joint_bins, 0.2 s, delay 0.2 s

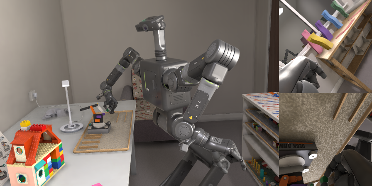R joints 39 107 -86 95 -22 69 -85, 216 -452 129, 53 82 -22, -61 19 -77, 3, tips 17 33 106, 19 58 108, 6 45 63, -10 43 56, -22 42 51. L joints 8 119 -62 126 63 -89 158, 46 622 170, -37 25 -89, 52 -74 -42, 35, tips 15 -12 124, 15 -81 125, 7 -44 74, -10 -41 66, -22 -39 60. Torso joints 283. Base. Camera 665 1323 696, -35 -90 -24, -92 38 -7

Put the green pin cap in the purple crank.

131 117 121 116 140 136 100 0 128 128 128 128 128 128 128 128 128 128 128 128 128 128 128 128 128 128 128 128 128 128 94 128 128 128 128 128 128 128 128 128 128 128 128 128 128 128 128 128 128 128
